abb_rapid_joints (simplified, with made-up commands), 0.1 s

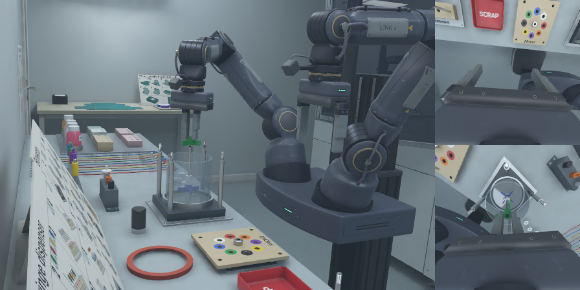R joints 7 37 53 90 -43 85 10, 441 -61 224, 0 0 -100, 70 -71 0, 16. L joints -27 -13 -28 105 -26 87 1, 307 342 282, 0 0 -100, 1 -100 0, 110. Torso joints 525. Base. Camera 838 1057 432, -39 -90 -19, -92 39 5
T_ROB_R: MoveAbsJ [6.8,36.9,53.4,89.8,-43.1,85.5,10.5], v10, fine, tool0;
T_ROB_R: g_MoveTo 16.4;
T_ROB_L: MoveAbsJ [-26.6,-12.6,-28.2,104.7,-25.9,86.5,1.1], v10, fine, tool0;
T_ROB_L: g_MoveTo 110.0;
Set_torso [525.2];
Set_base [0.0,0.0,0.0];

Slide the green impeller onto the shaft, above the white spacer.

T_ROB_R: MoveAbsJ [6.9,37.1,53.2,90.2,-43.3,84.9,10.6], v30, fine, tool0;
T_ROB_R: g_MoveTo 0.0;
Set_base [0.2,0.0,0.0];
